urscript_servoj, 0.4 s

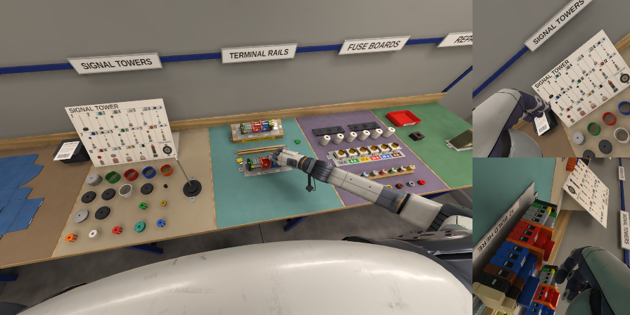R joints 10 61 -44 101 6 3 -27, 546 -286 99, 89 -8 -44, 10 100 1, 29, tips 16 17 107, 16 77 108, 6 44 74, -10 40 66, -21 39 59. L joints -44 83 90 108 92 -99 12, 378 505 522, 0 0 -100, -100 0 0, 96, tips 15 12 123, 21 -106 124, 4 -106 125, -13 -107 122, -28 -104 102. Torso joints 821. Base. Head -9 54. Camera 122 -11 703, 58 -9 -81, -15 -99 0
servoj([0.1727, 1.0705, -0.7719, 1.7606, 0.1092, 0.0505, -0.4727]) # right
rq_move(179) # right
set_thumb([0.016, 0.017, 0.107]) # right
set_index([0.016, 0.077, 0.108]) # right
set_middle([0.006, 0.044, 0.074]) # right
set_ring([-0.010, 0.040, 0.066]) # right
set_little([-0.021, 0.039, 0.059]) # right
servoj([-0.7628, 1.4491, 1.5748, 1.8928, 1.6050, -1.7334, 0.2023]) # left
rq_move(0) # left
set_thumb([0.015, 0.012, 0.123]) # left
set_index([0.021, -0.106, 0.124]) # left
set_middle([0.004, -0.106, 0.125]) # left
set_ring([-0.013, -0.107, 0.122]) # left
set_little([-0.028, -0.104, 0.102]) # left
set_torso([0.821])
set_base([0.000, 0.000, 0.0000])
set_head([-0.1488, 0.9498])

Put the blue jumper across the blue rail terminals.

servoj([0.2394, 1.0077, -0.7021, 1.9424, 0.3159, -0.5945, -0.2507]) # right
set_base([0.000, 0.000, 0.0001])
set_head([-0.1464, 0.9497])
